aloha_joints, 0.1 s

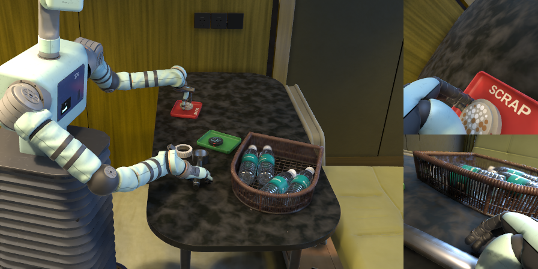R joints 57 13 -70 73 34 -41 97, 493 144 17, -11 56 -82, 98 19 0, 43, tips 13 11 104, 18 67 105, 4 67 105. L joints -6 47 27 85 41 -91 90, 298 701 35, -1 0 -100, -11 -99 0, 56, tips 12 -7 105, 18 -77 107, 3 -75 105. Torso joints 245. Base. Camera 837 -1365 1041, -19 86 -48, 97 23 3
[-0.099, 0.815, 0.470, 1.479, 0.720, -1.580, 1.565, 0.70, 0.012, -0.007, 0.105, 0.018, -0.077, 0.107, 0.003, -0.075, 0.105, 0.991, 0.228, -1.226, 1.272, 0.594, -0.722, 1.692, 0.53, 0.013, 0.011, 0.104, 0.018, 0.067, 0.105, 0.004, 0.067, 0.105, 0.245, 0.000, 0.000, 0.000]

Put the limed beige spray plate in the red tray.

[-0.095, 0.808, 0.457, 1.461, 0.701, -1.552, 1.561, 0.51, 0.012, -0.020, 0.104, 0.018, -0.075, 0.107, 0.004, -0.065, 0.104, 0.992, 0.226, -1.227, 1.266, 0.597, -0.720, 1.691, 0.53, 0.013, 0.011, 0.104, 0.018, 0.067, 0.105, 0.003, 0.067, 0.106, 0.245, 0.000, 0.000, 0.000]
